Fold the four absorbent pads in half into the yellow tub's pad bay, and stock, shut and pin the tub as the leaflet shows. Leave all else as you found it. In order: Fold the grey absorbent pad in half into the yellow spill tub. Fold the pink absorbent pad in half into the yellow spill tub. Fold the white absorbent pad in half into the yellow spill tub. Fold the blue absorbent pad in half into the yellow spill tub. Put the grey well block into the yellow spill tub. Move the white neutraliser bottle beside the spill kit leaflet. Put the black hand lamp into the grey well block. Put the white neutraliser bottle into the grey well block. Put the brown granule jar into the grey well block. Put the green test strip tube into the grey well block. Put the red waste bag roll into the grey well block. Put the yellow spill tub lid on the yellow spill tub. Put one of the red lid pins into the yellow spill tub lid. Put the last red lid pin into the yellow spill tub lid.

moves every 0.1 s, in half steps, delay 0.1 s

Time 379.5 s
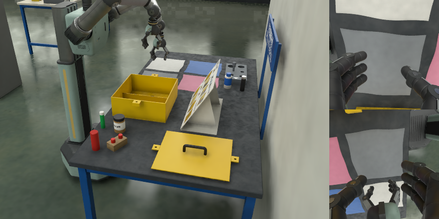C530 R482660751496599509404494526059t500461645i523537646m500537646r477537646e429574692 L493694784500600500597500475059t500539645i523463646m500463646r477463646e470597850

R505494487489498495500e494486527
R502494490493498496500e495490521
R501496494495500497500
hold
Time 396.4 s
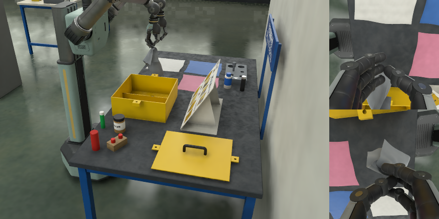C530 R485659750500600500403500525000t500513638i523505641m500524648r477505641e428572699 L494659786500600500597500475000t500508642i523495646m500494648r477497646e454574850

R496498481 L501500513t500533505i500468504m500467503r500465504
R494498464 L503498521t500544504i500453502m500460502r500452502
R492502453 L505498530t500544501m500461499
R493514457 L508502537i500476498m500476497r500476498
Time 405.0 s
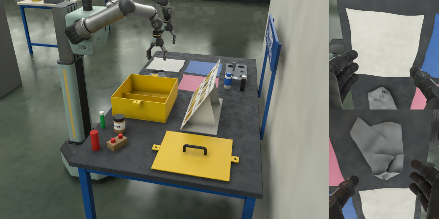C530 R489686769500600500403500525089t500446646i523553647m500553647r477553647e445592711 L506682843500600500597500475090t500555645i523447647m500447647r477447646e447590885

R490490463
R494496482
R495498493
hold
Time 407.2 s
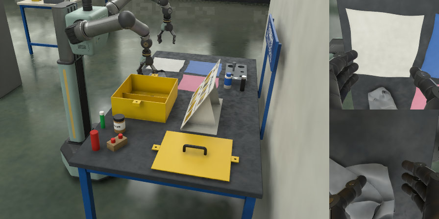C530 R473715752500600500403500525060t500460645i523538647m500538647r477538646e448606693 L506682843500600500597500475090t500555645i523447647m500447647r477447646e447590885

R496500499
hold
hold
R498498500500494500500t500502500i500498500m500498500r500498500
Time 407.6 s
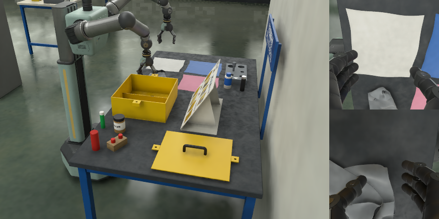C530 R473715752500600500403500525060t500460645i523538647m500538647r477538646e448606693 L506682843500600500597500475090t500555645i523447647m500447647r477447646e447590885

R500498500500488500500i500499500m500499500r500499500
R500498502500478500500t500509499i500495499m500495499r500496500
R499498504500470500500t500502500i500498500m500498500r500498500
R499498506500466500500t500506500i500496500m500496500r500496500e500488510
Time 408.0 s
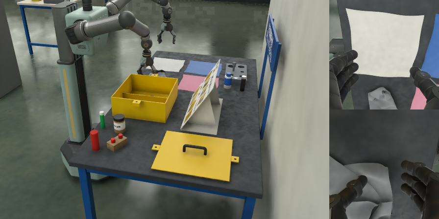C530 R473715753500600500401500516056t500463645i523537647m500537647r477537646e448606694 L506682843500600500597500475090t500555645i523447647m500447647r477447646e447590885

R499498504502466500500t500498500i500500501m500500501r500499500
R499498504502466500500
R499498504500466500500t500497500i500501500m500501500
R499496504500464500500
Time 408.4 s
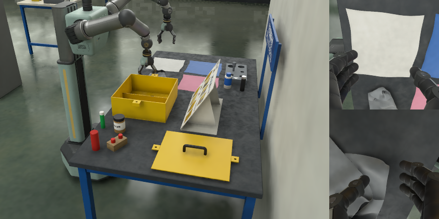C530 R473715754500600500400500491052t500465644i523535647m500535647r477534646e448604696 L506682843500600500597500475090t500555645i523447647m500447647r477447646e447590885

R499496506500464500500
R499498506500464500500
R499498504500464500500e499488514
R499498504500466500500
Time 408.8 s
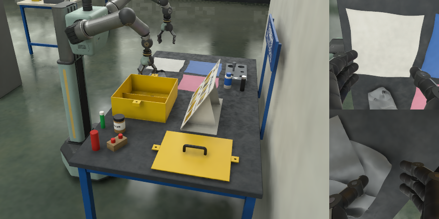C530 R473715756500600500407500464054t500463644i523535647m500535647r477534646e448602698 L506682843500600500597500475090t500555645i523447647m500447647r477447646e447590885

R499498506502464500500
R499498504502464500500
R499496504500464498500
R499496504500466498500
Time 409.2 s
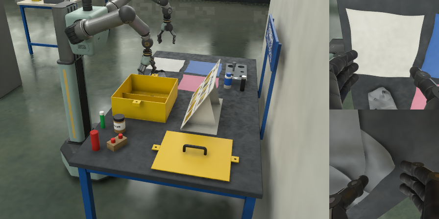C530 R474715757499600500420500440054t500463644i523535647m500535647r477534646e447600701 L506682843500600500597500475090t500555645i523447647m500447647r477447646e447590885

R499498506500466500500
R499498506500466500500
R499498504500464500500
R499498504500464500500e498488516
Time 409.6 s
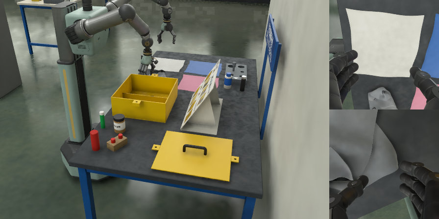C530 R474714758500600500438500421054t500463644i523535647m500535647r477534646e447598703 L506682843500600500597500475090t500555645i523447647m500447647r477447646e447590885

R499498504500464500500
R499498506502466500500
R499502504502468500500
R500514502500478500500
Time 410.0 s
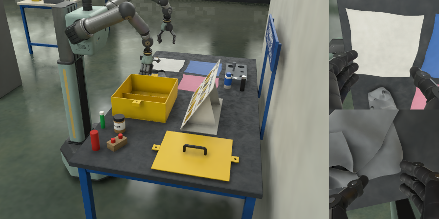C530 R474714760500600500461500408054t500463644i523535647m500535647r477534646e447596706 L506682843500600500597500475090t500555645i523447647m500447647r477447646e447590885

R498528500500490500500
R498528500
R498522500
R498514500
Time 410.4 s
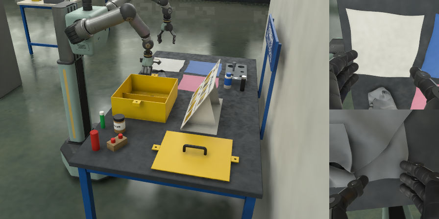C530 R475719760499600500471500404054t500463644i523535647m500535647r477534646e448599708 L506682843500600500597500475090t500555645i523447647m500447647r477447646e447590885

R496512499
R497508497
R498504498
hold
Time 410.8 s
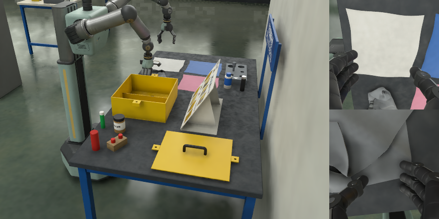C530 R474722760500600500471500404054t500463644i523535647m500535647r477534646e449601708 L506682843500600500597500475090t500555645i523447647m500447647r477447646e447590885

hold
Rt500503500i500497500m500497500r500497500
Rt500505500i500495500m500495500r500495500
R498500500
R498500500t500505500i500495500m500495500r500495500
Rt500505500i500495500m500495500r500495500
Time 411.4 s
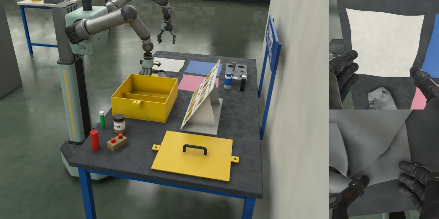C530 R474722760500600500471499404049t500466645i523533647m500533647r477531646e449601709 L506682843500600500597500475090t500555645i523447647m500447647r477447646e447590885

Rm500495500r500495500
Rt500505500i500495500m500495500r500495500
Rt500505500i500495500m500495500r500495500
Ri500495500m500495500r500495500
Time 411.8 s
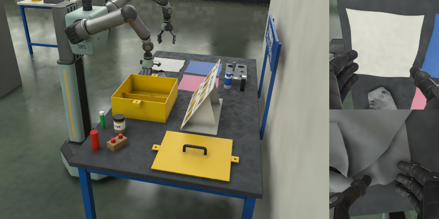C530 R474722760500600500471500404041t500469645i523530647m500528647r477525646e449601708 L506682843500600500597500475090t500555645i523447647m500447647r477447646e447590885

Rt500505500i500495500m500495500r500495500
Rt500505500i500494500m500495500r500495500
Rt500505500m500495500r500495500
Rt500505500i500499500m500495500r500495500
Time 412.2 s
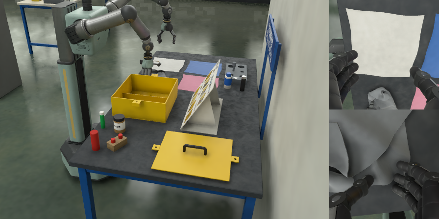C530 R474722760500600500471499404032t500474645i523529647m500523647r477520646e449601708 L506682843500600500597500475090t500555645i523447647m500447647r477447646e447590885

Rt500505500m500495500r500495500
Rt500505500m500495500r500495500
Rt500505500m500495500r500495500
Rt500505500m500494500r500495500
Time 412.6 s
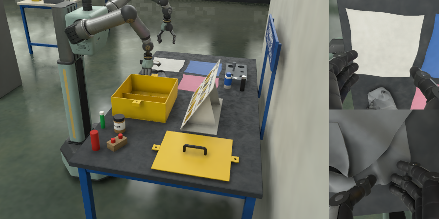C530 R474722760500600500471500404022t500478645i523530647m500518647r477514647e449600709 L506682843500600500597500475090t500555645i523447647m500447647r477447646e447590885

Rt500505500m500494500r500495500
Rt500506500m500494500r500495500
Rt500506499m500493499r500495500
Rt500507499m500493499r500495500
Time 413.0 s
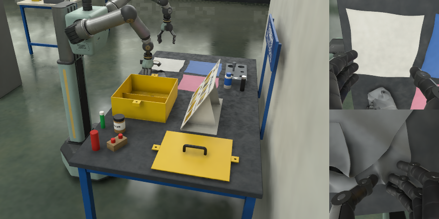C530 R475722760500600500471500404015t500481646i523530647m500515648r477509647e449600708 L506682843500600500597500475090t500555645i523447647m500447647r477447646e447590885

Rt500506500m500498499r500495500
Rt500506500r500495500
Rt500505500r500496500
Rt500506500r500497500
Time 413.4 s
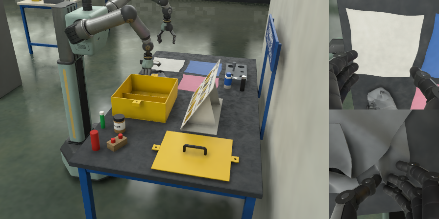C530 R475722760500600500471500404008t500487645i523529647m500513647r477503647e449600708 L506682843500600500597500475090t500555645i523447647m500447647r477447646e447590885

Rt500506500
Rt500502500i500499500
Rt500505498i500496499m500496499r500498499
Rt500508496i500494499m500494498r500496498
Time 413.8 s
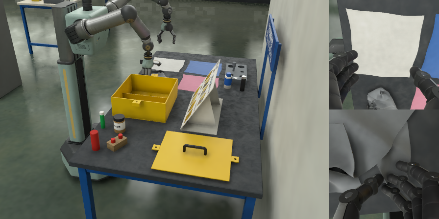C530 R475722760500600500471500404004t500490646i523528647m500512647r477500647e449600708 L506682843500600500597500475090t500555645i523447647m500447647r477447646e447590885

Rt500509496i500494499
hold
hold
hold
hold
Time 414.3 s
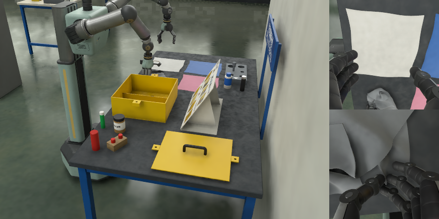C530 R475722760500600500471500404000t500493645i523522646m500510646r477497645e449601708 L506682843500600500597500475090t500555645i523447647m500447647r477447646e447590885

hold
Rm500495499
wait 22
R497500497
R497496497
R497492497
R498490498
R498488498
R498486500t500506497
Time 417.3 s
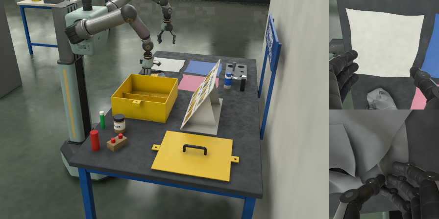C530 R474721760500600500471500404000t500493644i523522646m500511647r477497645e449600708 L506682843500600500597500475090t500555645i523447647m500447647r477447646e447590885

R498486500
R496484499
R494482499
R492478500
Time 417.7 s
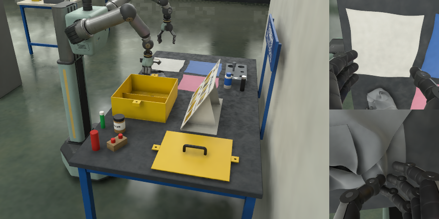C530 R474718760500600500471500404000t500494644i523522646m500511647r477497645e448598707 L506682843500600500597500475090t500555645i523447647m500447647r477447646e447590885

R490478500
R489478502
R489478502
R492478500e491482504
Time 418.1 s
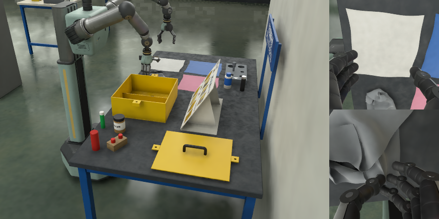C530 R473714760500600500471500404000t500494644i523522646m500511647r477497645e446595707 L506682843500600500597500475090t500555645i523447647m500447647r477447646e447590885

R492484500e493486505
R494490501
hold
hold
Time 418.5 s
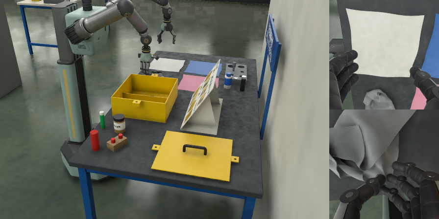C530 R471711761500600500471500404000t500494644i523522646m500511647r477497645e445592707 L506682843500600500597500475090t500555645i523447647m500447647r477447646e447590885

hold
hold
R500488498
R502474498
R508454500
